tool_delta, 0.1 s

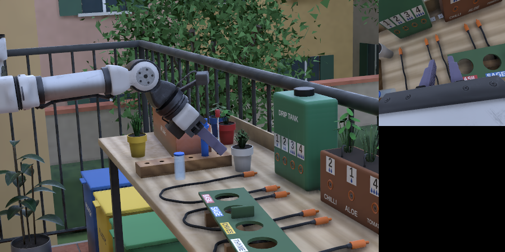R 45 330 1299, 67 73 15, 21 1 -98, 27. Base. Camera 467, -1 21 98, 100 5 0

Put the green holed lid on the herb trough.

R494551501499502501500
